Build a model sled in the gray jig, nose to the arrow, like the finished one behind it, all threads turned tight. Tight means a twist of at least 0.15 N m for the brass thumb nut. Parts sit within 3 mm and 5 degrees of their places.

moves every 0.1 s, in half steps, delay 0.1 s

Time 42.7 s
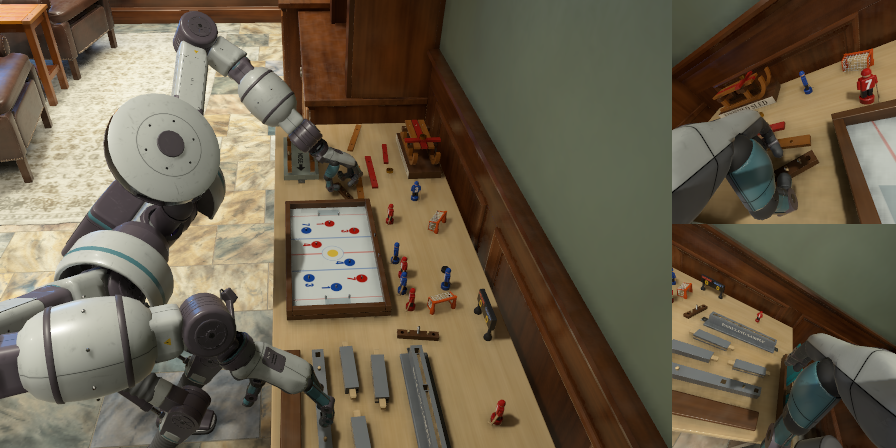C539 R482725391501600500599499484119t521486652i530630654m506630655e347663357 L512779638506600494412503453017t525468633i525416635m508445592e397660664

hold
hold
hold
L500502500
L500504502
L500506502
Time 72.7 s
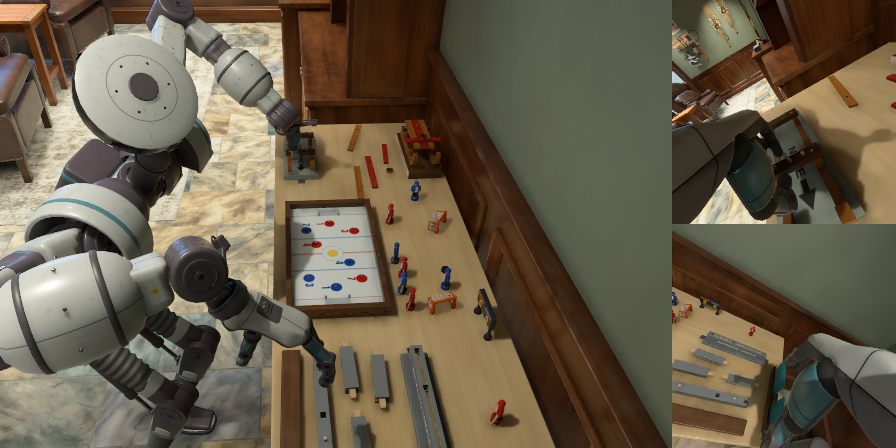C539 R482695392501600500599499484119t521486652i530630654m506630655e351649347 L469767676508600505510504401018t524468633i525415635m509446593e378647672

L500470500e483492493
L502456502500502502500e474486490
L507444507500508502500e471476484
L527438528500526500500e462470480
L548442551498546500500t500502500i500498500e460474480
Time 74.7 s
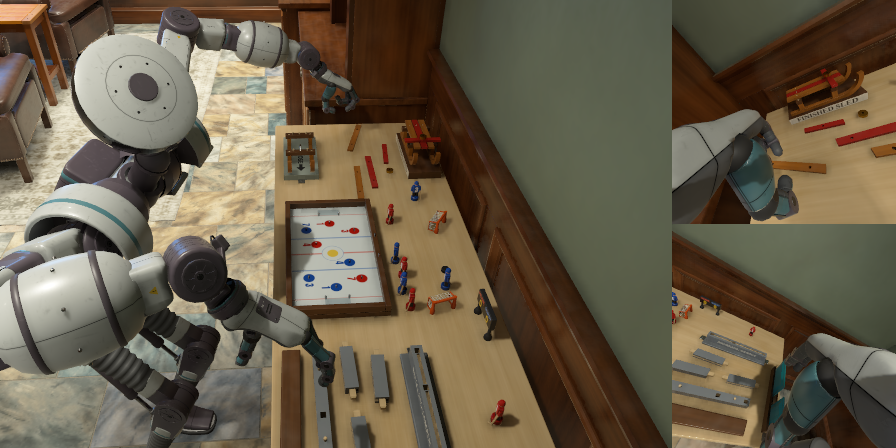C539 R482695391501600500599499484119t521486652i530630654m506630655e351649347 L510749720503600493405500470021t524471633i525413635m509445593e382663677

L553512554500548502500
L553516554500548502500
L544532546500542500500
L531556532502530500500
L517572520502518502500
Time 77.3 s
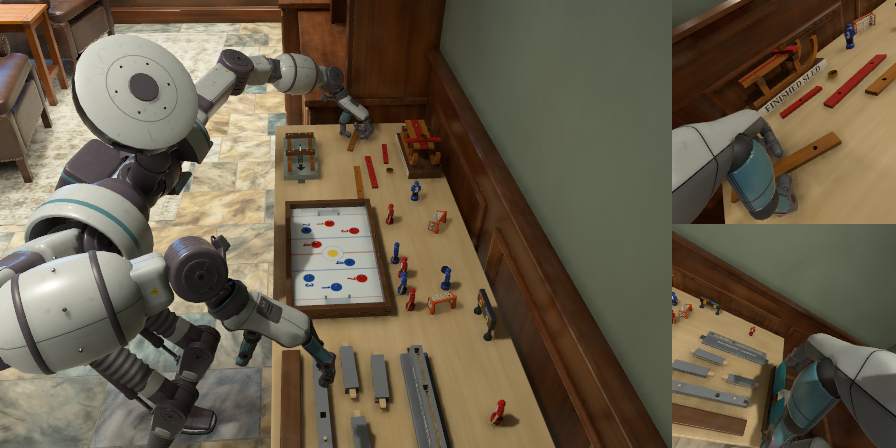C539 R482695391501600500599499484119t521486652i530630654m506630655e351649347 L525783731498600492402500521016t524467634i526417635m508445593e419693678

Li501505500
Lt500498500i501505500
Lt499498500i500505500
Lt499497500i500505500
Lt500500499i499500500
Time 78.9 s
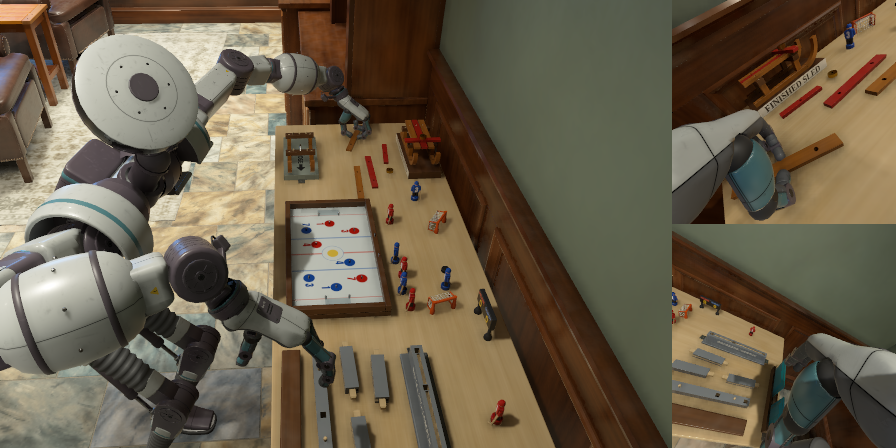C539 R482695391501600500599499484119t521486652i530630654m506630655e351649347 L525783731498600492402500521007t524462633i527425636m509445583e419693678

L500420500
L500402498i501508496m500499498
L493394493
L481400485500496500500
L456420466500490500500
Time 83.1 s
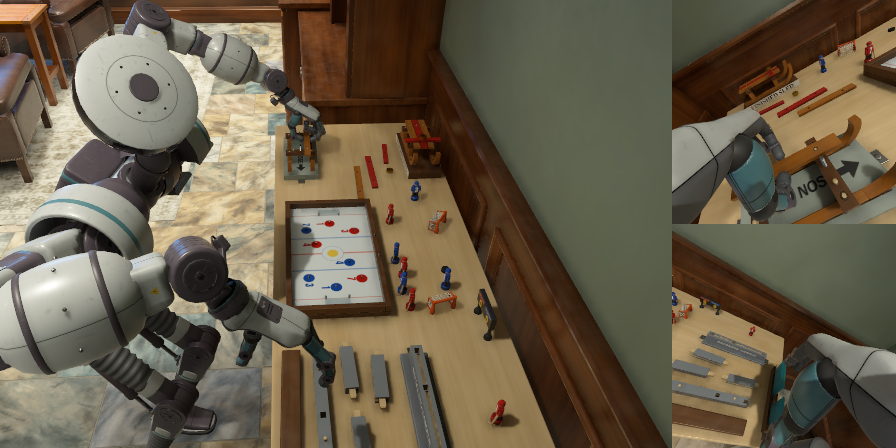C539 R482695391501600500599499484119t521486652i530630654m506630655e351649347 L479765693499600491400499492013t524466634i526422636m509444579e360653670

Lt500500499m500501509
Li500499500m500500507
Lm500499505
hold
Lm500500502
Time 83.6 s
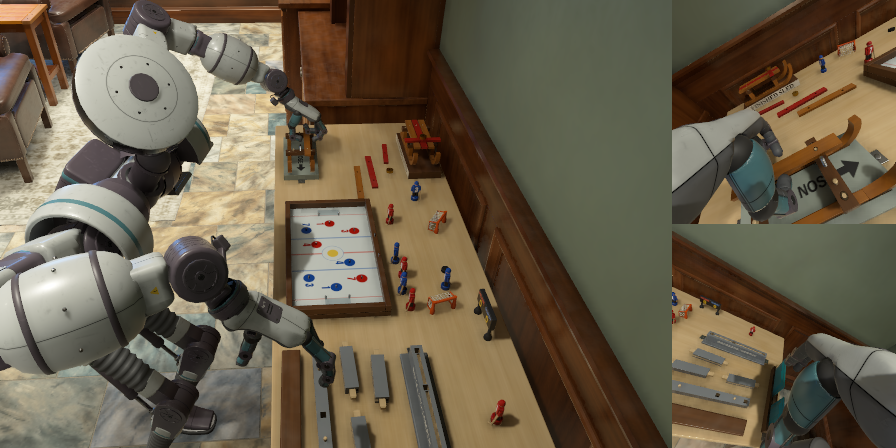C539 R482695391501600500599499484119t521486652i530630654m506630655e351649347 L479765693499600491400499492019t524469633i525414635m509446591e360654670

hold
hold
L500496500
L500490500
L500482500
L500474500
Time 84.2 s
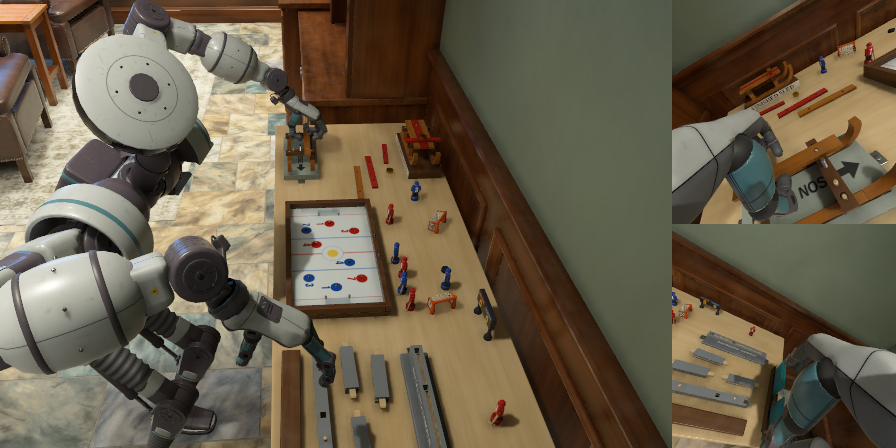C539 R482695392501600500599499484119t521486652i530630654m506630655e351649347 L479764693499600491400499492019t524469633i525414635m509446593e359653670

L502460498e495478491
L505446495
L526444474
L553450447500502500500t500501500i500499500
L573468426t500502500i499498500
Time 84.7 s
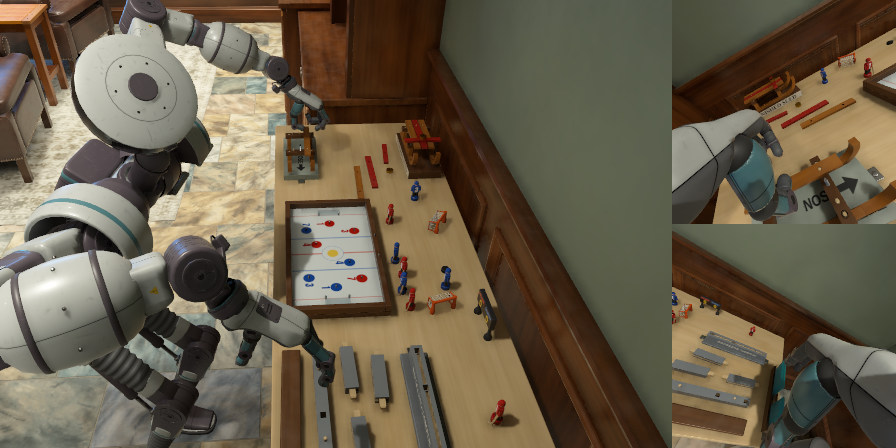C539 R481695392501600500599499484119t521486652i530630654m506630655e351649347 L483751689500600491400499492019t524469633i525414635m509446593e359647667

L584488418500502498500
L588500413500504498500i500499500e593456498
L584502414e593466498
L584502414502502500500e577500510
L586500414502504498500e573510513
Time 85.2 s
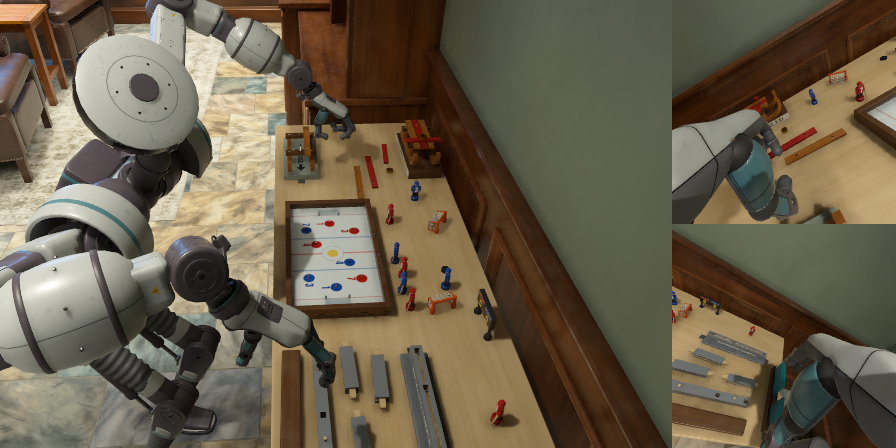C539 R482695391500600500599499484119t521486652i530630654m506630655e351649347 L508749664499600492400498494021t524471633i525413635m509446593e384636667

L582506418
L577518421500502498500
L563538436
L540558459500502498500
L518572483
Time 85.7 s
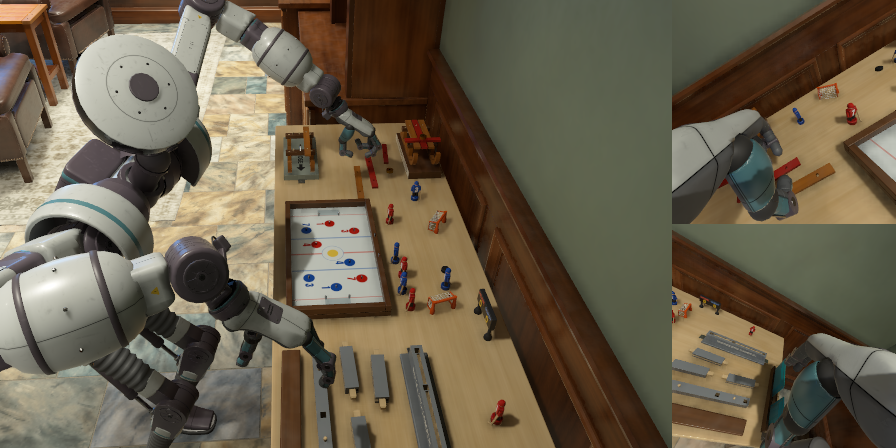C539 R482695391500600500599500484119t521486652i530630654m506630655e351649347 L526756645499600492400499497021t524471633i525413635m509446593e407638668

L506572497
L500566502
L498558500
L500538500
L500516500
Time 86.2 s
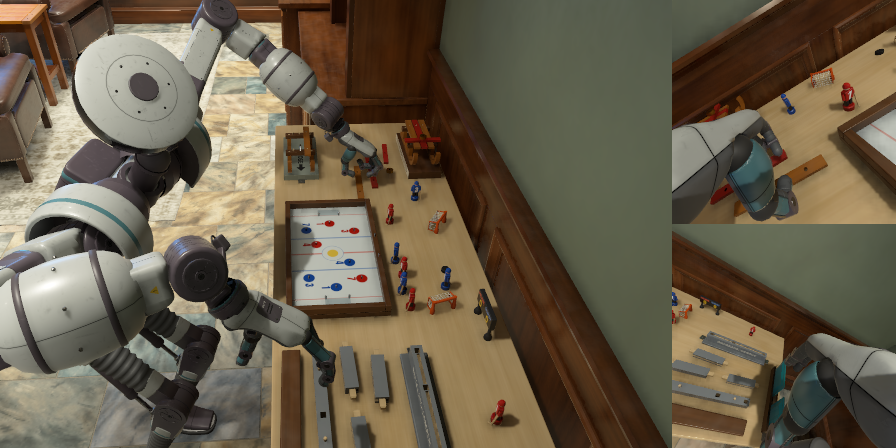C539 R482695392501600500599499484119t521486652i530630654m506630655e351649347 L527773645500600492400500497021t524471633i525413635m509446593e411651673

hold
hold
L500500498
L500512490t500499500i500501500
L501524480t500496499i500504499m500500498
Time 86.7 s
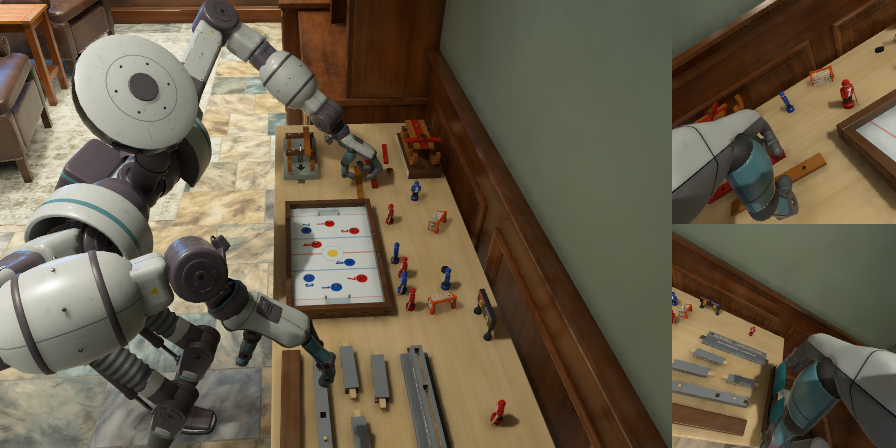C539 R482695391501600500599499484119t521486652i530630654m506630655e351649347 L527774644500600492400500497021t524471633i525413635m509446593e411653674

L500532476t500499500i500501500m500499500
L501534478t501496499i501504499m500500498
L500534486t500501501i500499501m500500501
L501528496
L500516500
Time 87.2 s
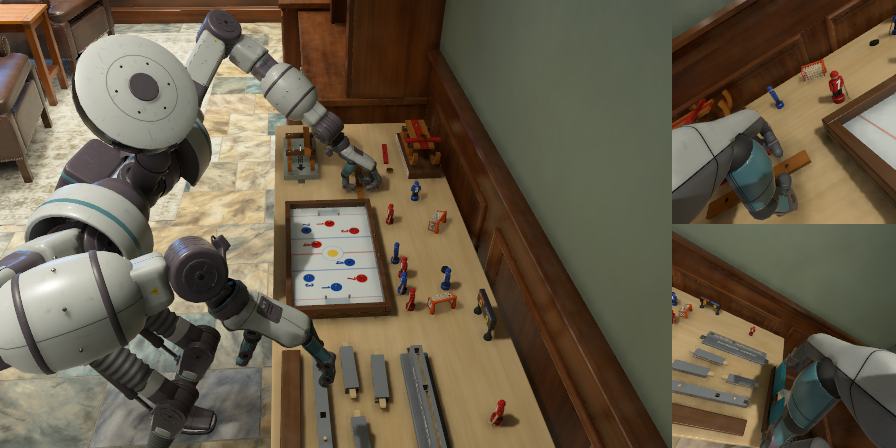C539 R482695392501600500599499484119t521486652i530630654m506630655e351649347 L527782639500600492400500497018t524469633i526415635m509446592e412663676

hold
hold
Lt500498500i500502500
Lt500495500i500505500
hold
Li501505500
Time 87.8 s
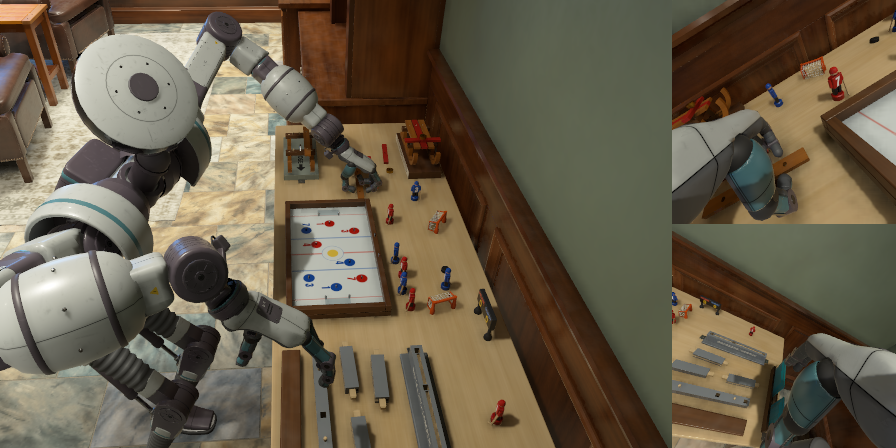C539 R482695391501600500599499484119t521486652i530630654m506630655e351649347 L527783639500600492400500497015t524467633i526417635m509446593e412663676

Li501505500
Lt500499500i501505500
Lt500498500i500505500
Lt500497500i500505500
Lt500501500i500501500
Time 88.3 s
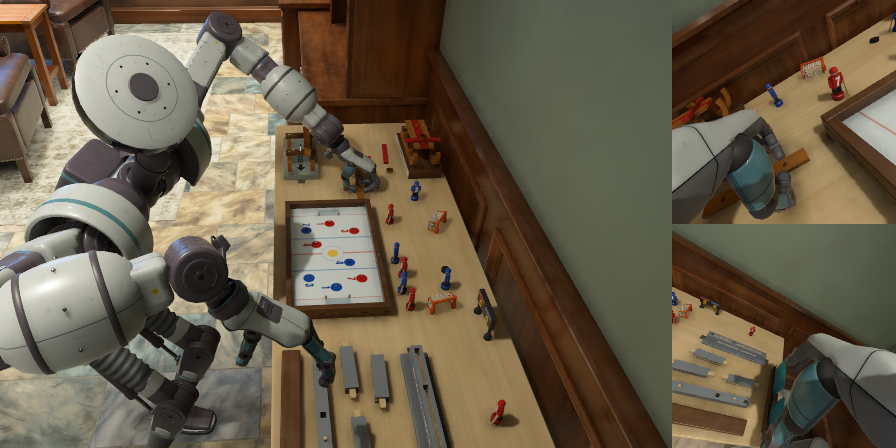C539 R482695391501600500599499484119t521486652i530630654m506630655e351649347 L527783639500600492400500497008t524464634i526424636m509446593e412663676

Lt500496498i501505498m500500499
Lt501491496i502509495m500501496
Lt501486494i502512493
Lm500500496
Lt502486494i503514493m500500496
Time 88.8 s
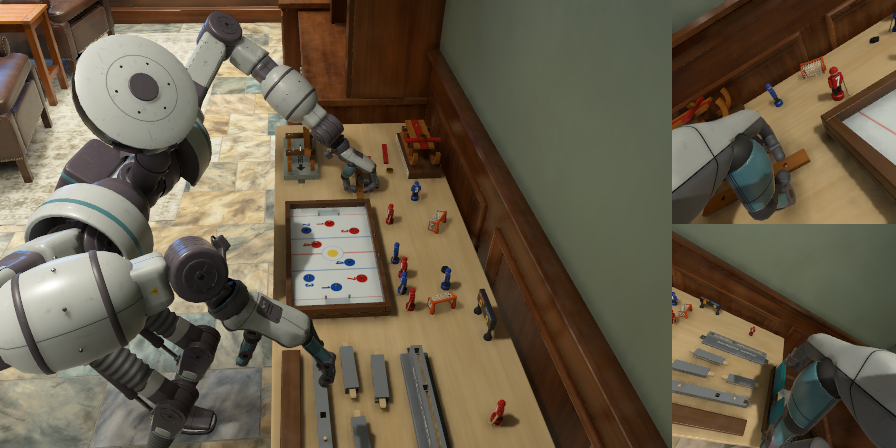C539 R482695391501600500599499484119t521486652i530630654m506630655e351649347 L527783639500600492400500497006t524463633i527426635m509447589e412663676

Lm500500496
Lm500500496
Lm500500496
hold
L496500501m500500496
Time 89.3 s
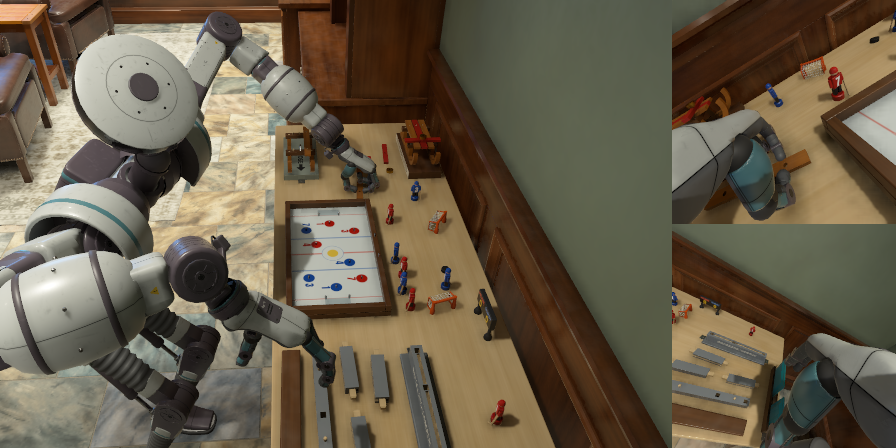C539 R482695391501600500599499484119t521486652i530630654m506630655e351649347 L527783639500600492400500497006t524462633i528426636m509446584e412663676

L490498500
L482498499
L480500499m500498498
L482500499
L484500500
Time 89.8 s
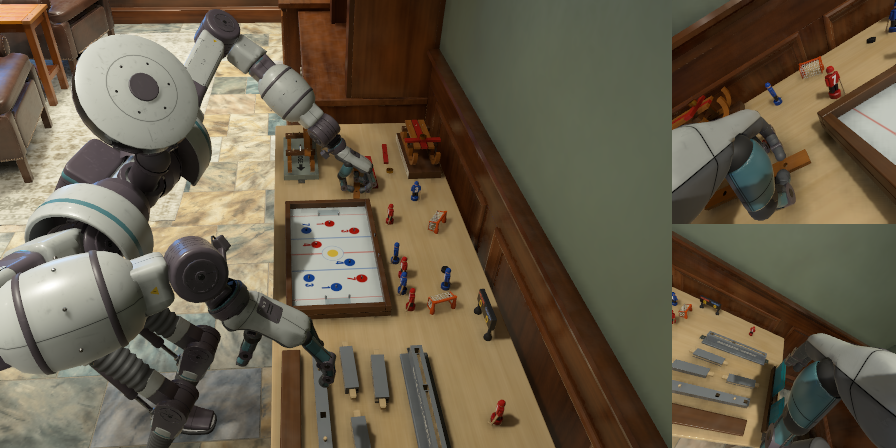C539 R482695391501600500599499484119t521486652i530630654m506630655e351649347 L523783639500600492400500497006t524462633i528426636m509445579e410661676

L490500502
L496500501
hold
hold
Lt502489496i501511495
Lt501496499i500504499
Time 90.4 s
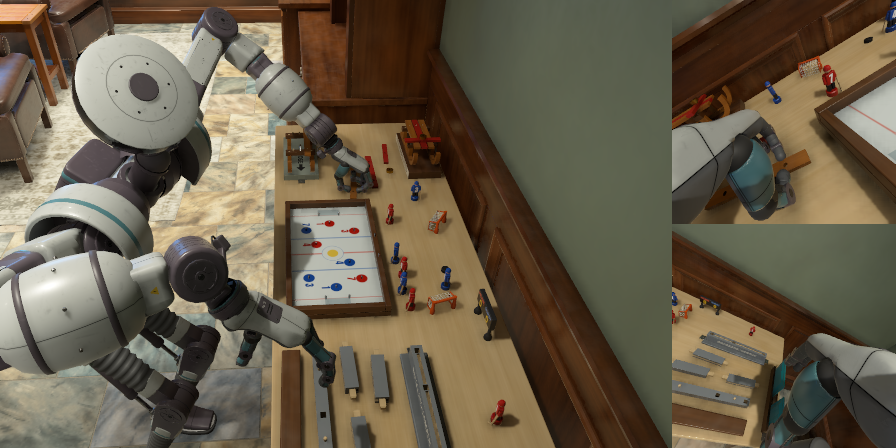C539 R482695391501600500599499484119t521486652i530630654m506630655e351649347 L521783639500600492400500497007t524462633i528426636m509444578e409660676

Lt500501500i500499500
hold
Lt500501500
Lt500501500i500499500
Lt500504500i500497499
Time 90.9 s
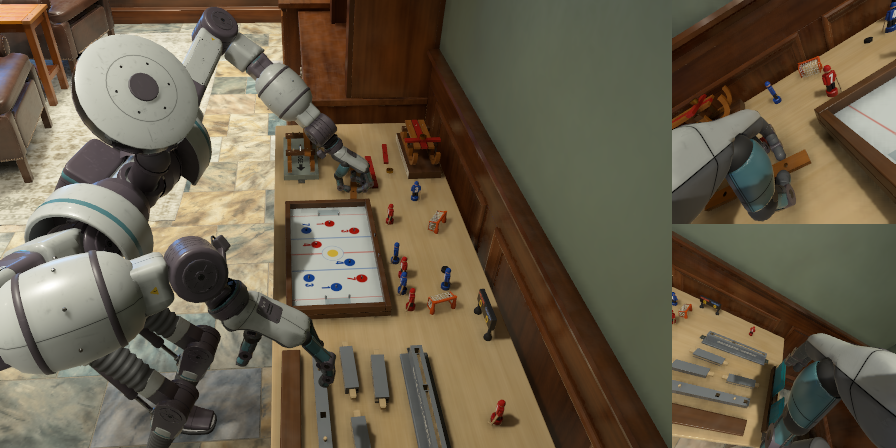C539 R482695391501600500599499484119t521486652i530630654m506630655e351649347 L521783639500600492400500497009t524463633i528424636m509444578e409660676

Lt500508500i499490499m500501504
Lt500508501i498490499m500500507
Lt500503500i498494500m500500507
Lt500499500i498498500m500500508
Lm500500507
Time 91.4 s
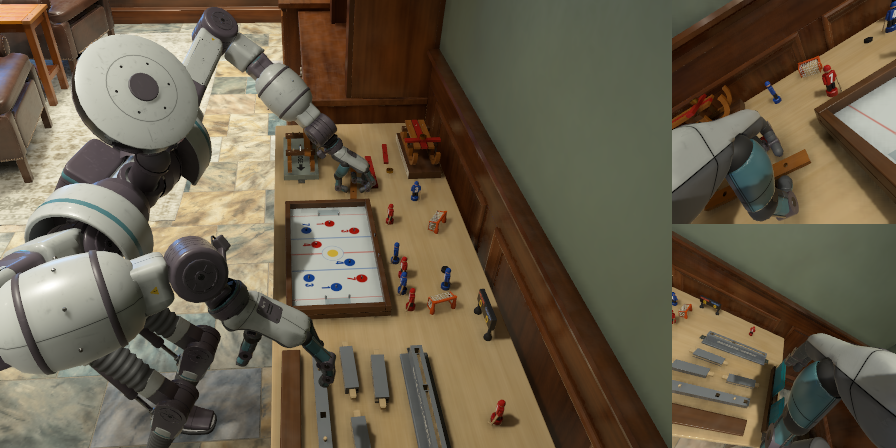C539 R482695391501600500599499484119t521486652i530630654m506630655e351649347 L521783639500600492400500497021t524471633i526415635m509445585e409660676

Li499500500m500501506
L500498500t500499500
L500496502m500501502
L502496510500502500500m500500501
L501496522500504500500
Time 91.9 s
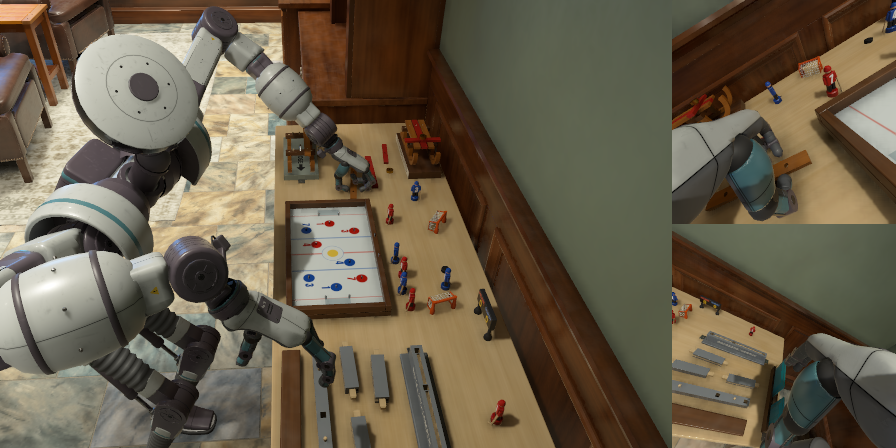C539 R482695391501600500599499484119t521486652i530630654m506630655e351649347 L521782639500600492400500497018t524469633i525415635m509446592e409659676

L502498536500506500500
L501500546500506500500
L501502546500506500500
L502502540500508500500e550446470
L502504528e552454470
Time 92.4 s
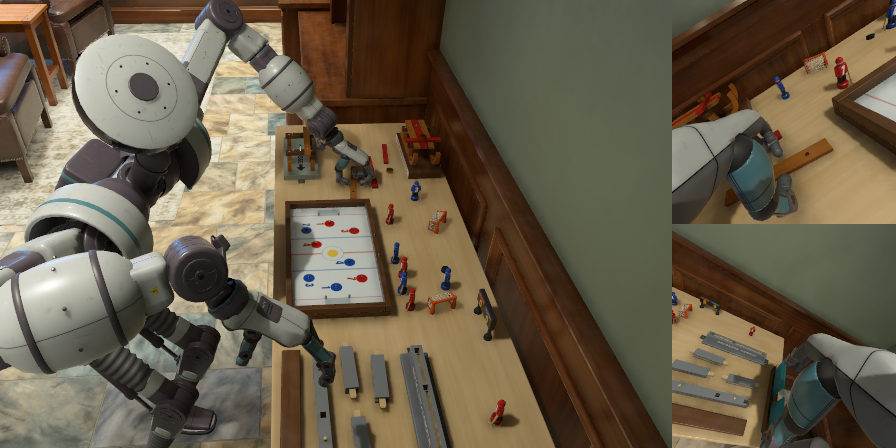C539 R482695392501600500599499484119t521486652i530630654m506630655e351649347 L521782650500600492400500503018t524469633i525415635m509446593e414650672

L504506516e539470478
Le519488491
hold
hold
Lt500499500i500502500
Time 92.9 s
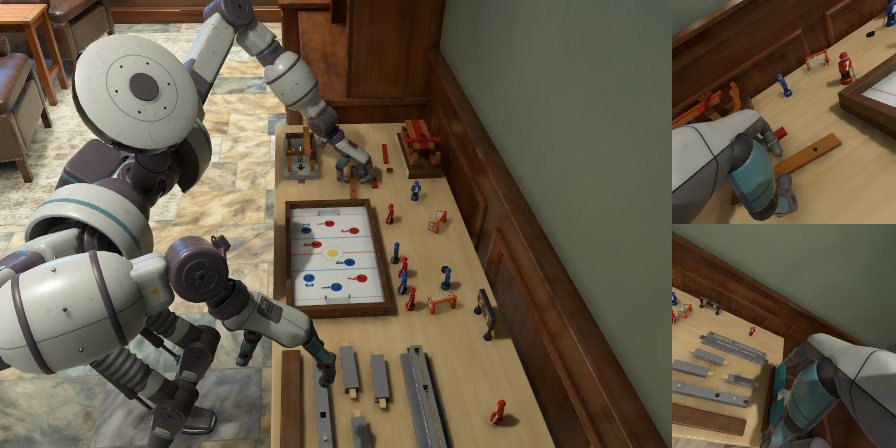C539 R482695391501600500599499484119t521486652i530630654m506630655e351649347 L522783653499600492400500504018t524469633i525415635m509446593e423643667

Lt500495500i501505500
L500500500
Li501505500
Li500505500
Lt500499500i500505500
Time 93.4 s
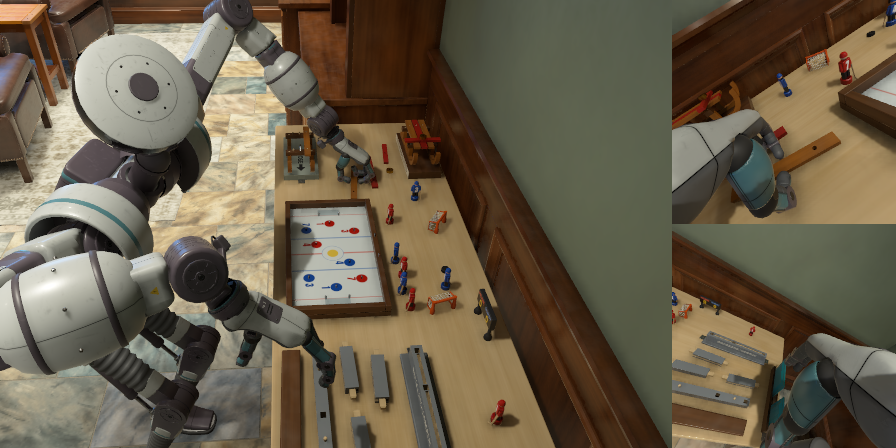C539 R482695391501600500599499484119t521486652i530630654m506630655e351649347 L522783653499600492400500504011t524464633i526420635m509446593e422643668

Lt500498500i500505500
Lt500497500i501505500
Lt500500499i500501499
Lt501497498i501503498m500500497
Lt501494497i501506497m500501496
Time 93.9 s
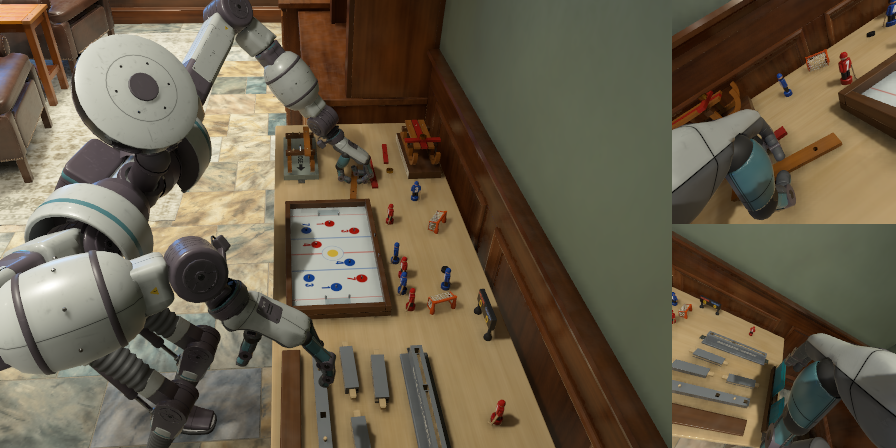C539 R482695391501600500599499484119t521486652i530630654m506630655e351649347 L522783653499600492400500504008t524464633i527425635m509446592e422643668

Lt501493497i501506497
Lt500492497i501508497m500500496
Lm500500496
Lm500500496
Lt501492498m500500496
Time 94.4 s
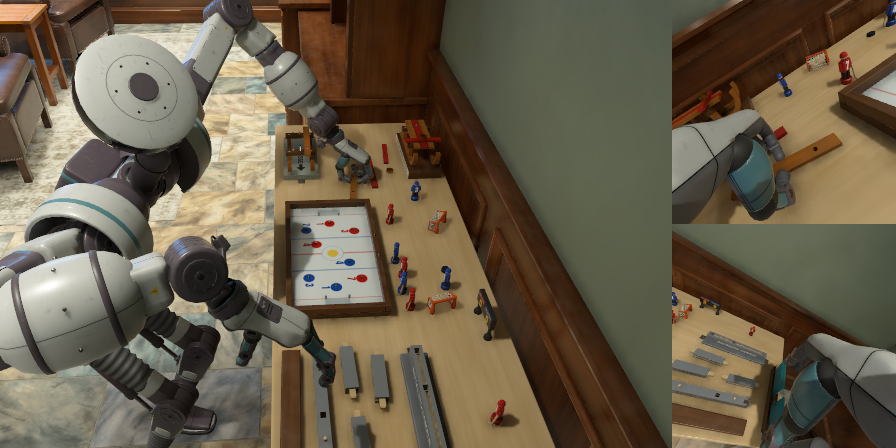C539 R482695391501600500599499484119t521486652i530630654m506630655e351649347 L522783653499600492400500504006t524462632i527425635m509446586e422643668

Lm500500496
hold
Lm500500496e498502500
Le494506503
Le489510508
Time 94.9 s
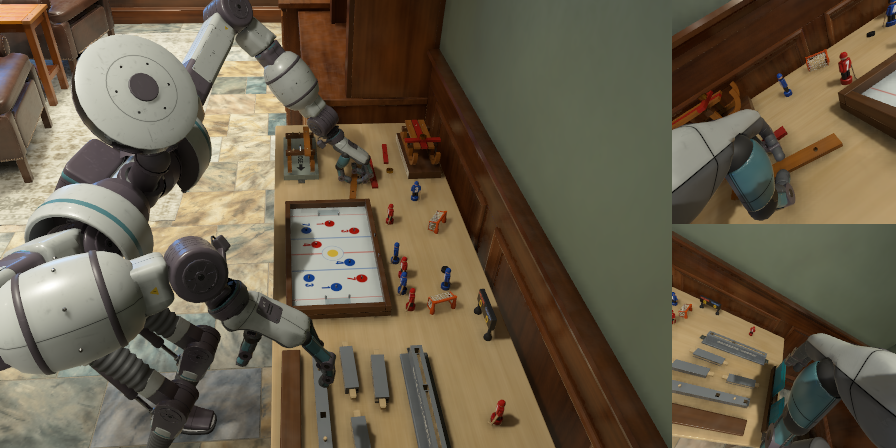C539 R482695391501600500599499484119t521486652i530630654m506630655e351649347 L522783653499600492400500504006t524462633i527425635m509446581e422643667

Lm500498499e480518513
Le474524516
Le469530519
L498502502e469532519
Le472530516
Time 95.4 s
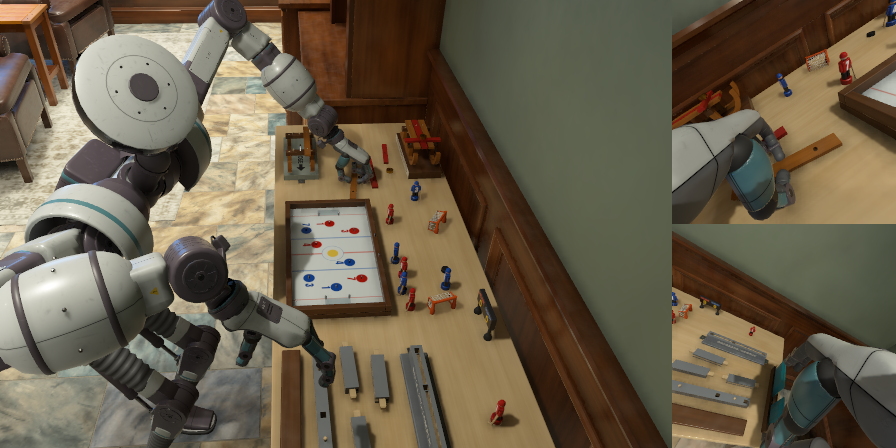C539 R482695391501600500599499484119t521486652i530630654m506630655e351649347 L522783653499600492400500504007t524462633i527425635m509444579e417648671

Le472532516
Le474530514
Le474534514
Le476530512
Le478530512
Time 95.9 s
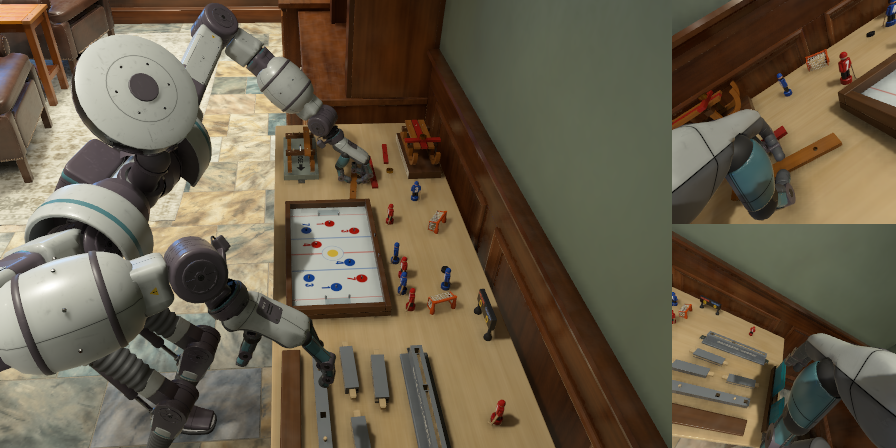C539 R482695391501600500599499484119t521486652i530630654m506630655e351649347 L522783653499600492400500504007t524462633i527425635m509444579e410656675

Le481524509
Le481526509
Le481528509
Le485524506
Le485524506
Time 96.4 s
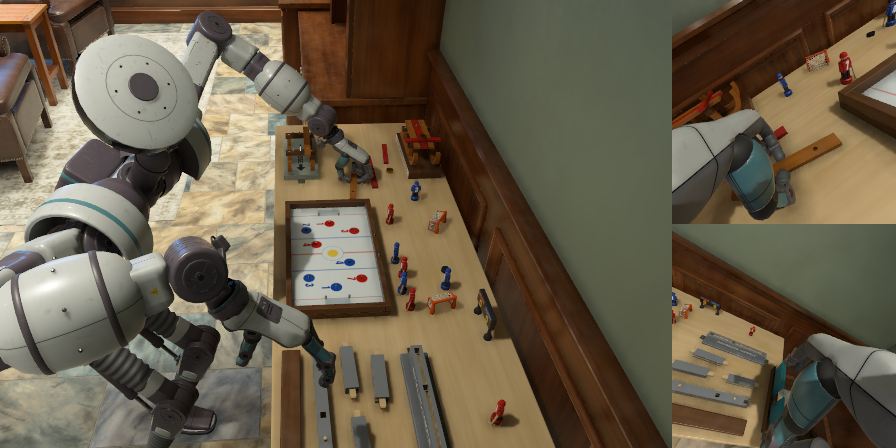C539 R482695391501600500599499484119t521486652i530630654m506630655e351649347 L522783653499600492400500504007t524462633i527425635m509444579e404664678

Le485526506
Le485526506
Le486522504
Le488522504
Le486520504
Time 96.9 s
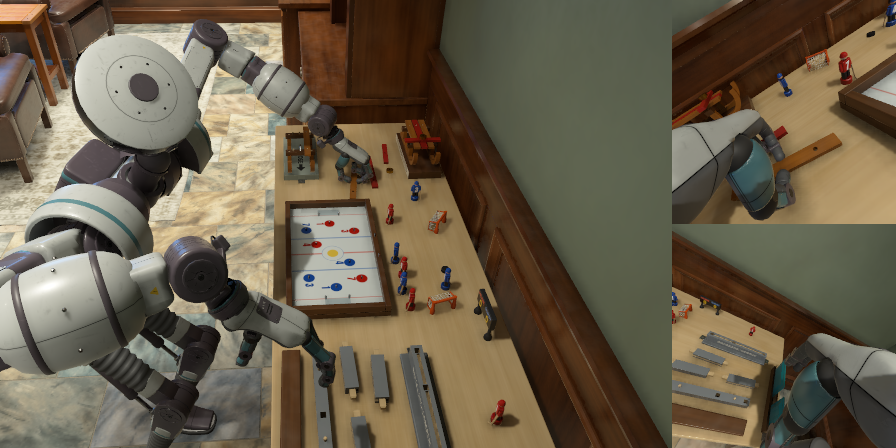C539 R482695392501600500599499484119t521486652i530630654m506630655e351649347 L522783653499600492400500504007t524462633i527425635m509444579e400670679

hold
hold
hold
L500478500e488496500
L500450500e478490499
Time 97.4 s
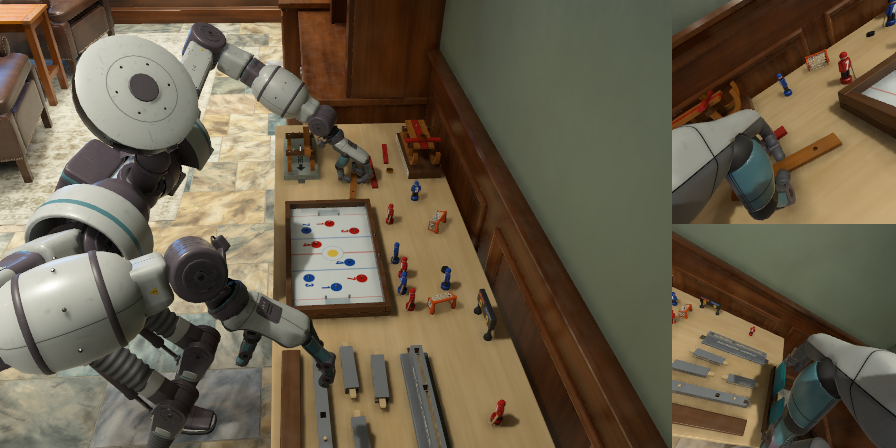C539 R482695391501600500599499484119t521486652i530630654m506630655e351649347 L522783653499600492400499504007t524462633i527425635m509444579e399673680

L500420502
L500406500
L494400503
L487402508
L464418526498498500500e440470489
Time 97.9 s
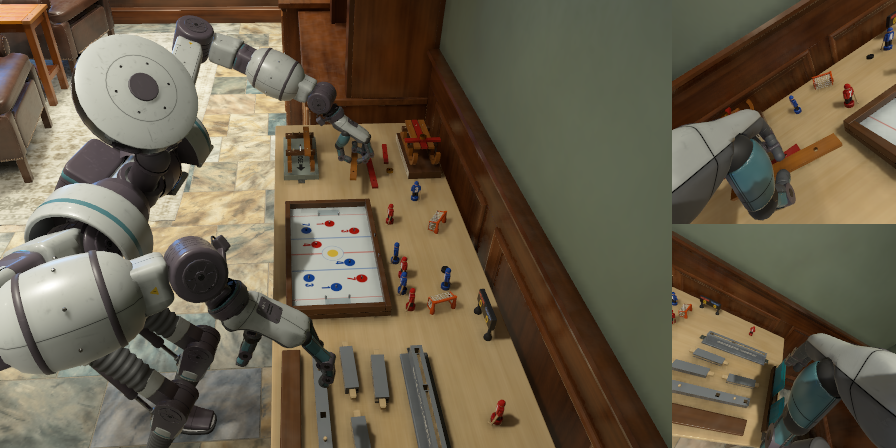C539 R482695391501600500599499484119t521486652i530630654m506630655e351649347 L520757654500600493400500504007t524462633i527425635m509444579e388665678

L438438544498494500500e421464484
L416464560500492500500e414464479
L407486565500494502500
L405500565498494502500
L405502567498492502500
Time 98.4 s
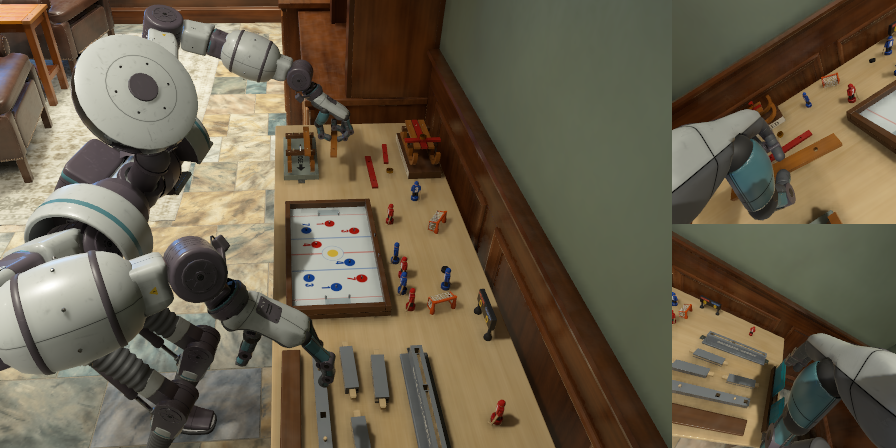C539 R482695391501600500599499484119t521486652i530630654m506630655e351649347 L499748669500600492400500498007t524462633i527425635m509444579e365657672

L406502569500492502500
L405500567500492500500
L405504565498492500500
L410512561500494502500
L432530547500496502500
